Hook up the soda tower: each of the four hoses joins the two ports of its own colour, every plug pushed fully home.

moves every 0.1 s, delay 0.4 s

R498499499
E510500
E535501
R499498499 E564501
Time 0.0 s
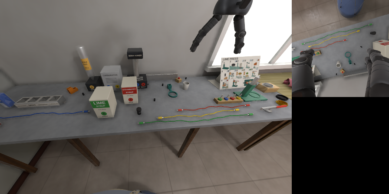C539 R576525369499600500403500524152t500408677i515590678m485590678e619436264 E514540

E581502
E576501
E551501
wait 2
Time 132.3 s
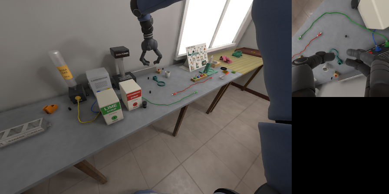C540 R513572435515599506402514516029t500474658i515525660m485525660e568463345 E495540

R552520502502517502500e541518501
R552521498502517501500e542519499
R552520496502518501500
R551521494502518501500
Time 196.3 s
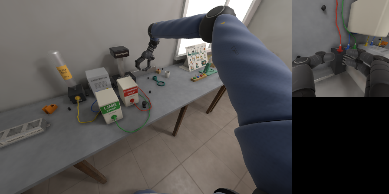C540 R488595461454586479428450451029t500474659i515525660m485525660e569506369 E495540

done
